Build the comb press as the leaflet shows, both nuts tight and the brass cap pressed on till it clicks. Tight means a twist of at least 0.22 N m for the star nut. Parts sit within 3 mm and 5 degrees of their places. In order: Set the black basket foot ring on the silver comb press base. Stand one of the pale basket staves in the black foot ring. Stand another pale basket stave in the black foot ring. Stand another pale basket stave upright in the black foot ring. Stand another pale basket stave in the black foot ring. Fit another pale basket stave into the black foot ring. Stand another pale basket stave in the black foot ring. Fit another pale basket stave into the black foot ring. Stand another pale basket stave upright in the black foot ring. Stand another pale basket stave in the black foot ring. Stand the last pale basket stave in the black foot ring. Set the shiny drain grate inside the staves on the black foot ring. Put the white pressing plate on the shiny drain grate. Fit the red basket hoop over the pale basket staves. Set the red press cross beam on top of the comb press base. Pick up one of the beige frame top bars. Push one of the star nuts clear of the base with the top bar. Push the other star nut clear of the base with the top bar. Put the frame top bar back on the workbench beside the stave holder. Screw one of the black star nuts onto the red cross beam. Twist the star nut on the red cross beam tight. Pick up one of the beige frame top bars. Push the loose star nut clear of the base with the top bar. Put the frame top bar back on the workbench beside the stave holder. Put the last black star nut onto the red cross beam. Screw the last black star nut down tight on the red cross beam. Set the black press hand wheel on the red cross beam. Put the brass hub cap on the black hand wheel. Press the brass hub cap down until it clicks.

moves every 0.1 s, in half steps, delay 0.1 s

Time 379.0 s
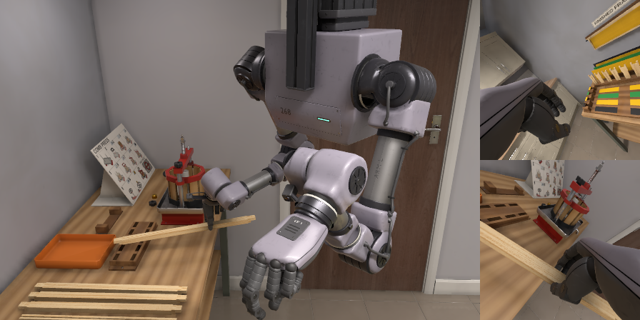C521 R472669549498600497484503599019t515530624i522564625m505564625r488543556l472540551e545613563 L509597365483595476572529563022t515472624i522434626m505435625r489460566l473463560e566619432

R415522436499504504500
R415522436499506502500
R415524436499508502500
R413526436499510502500
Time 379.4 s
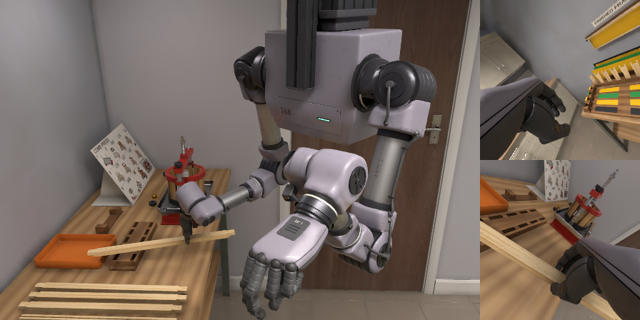C521 R452675534496600497487503599019t515530624i522564625m505564625r488543556l472540551e527622551 L509597365483595476572529563022t515472624i522434626m505435625r489460566l473463560e566619432

R412528441500514497500
R408530446501516496500
R412530451502518497500
R421532458502518497500
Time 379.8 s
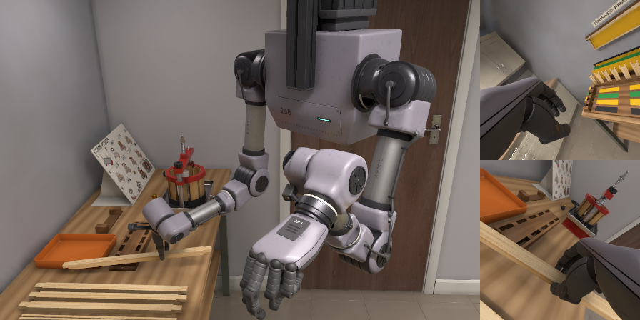C521 R432681521498600497497503600019t515530624i522564625m505564625r488543556l472540551e505624536 L509597364482595476572529563022t515472624i522434626m505435625r489460566l473463560e566619432

R440540470502516497500
R466544485501510498500
R489544494
R498538499
